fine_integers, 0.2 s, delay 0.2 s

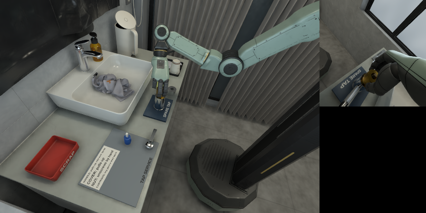R 572 236 143, 0 0 -100, -52 85 0, 38, tips 20 27 149, 31 84 150, 8 84 149, -14 51 67. Base. Camera 316 792 684, 28 -62 -74, -86 -50 10
57200,23554,14286,-8528,30223,-2,3809,1969,2681,14861,3117,8373,14965,806,8426,14932,-1363,5128,6702,0,0,0

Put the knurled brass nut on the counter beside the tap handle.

57089,23751,18375,-4122,31116,-36,2311,2154,5193,14241,2883,7155,14682,778,7195,14542,-1361,5132,6694,-11,0,-1
